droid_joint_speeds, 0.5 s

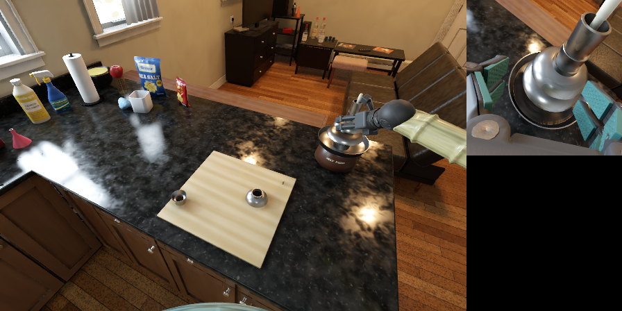R joints 84 47 95 97 56 49 41, 957 -187 252, 72 25 -65, 33 -95 0, 98. Torso joints 800. Base. Head 18 42. Camera 130 24 741, 70 23 -67, 31 -95 0

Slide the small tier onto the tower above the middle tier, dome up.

[0.01, 0.01, -0.07, 0.39, 0.01, 0.26, 0.16, 0.13, -0.001, 0.000, 0.000, 0.000, 0.00, 0.00]
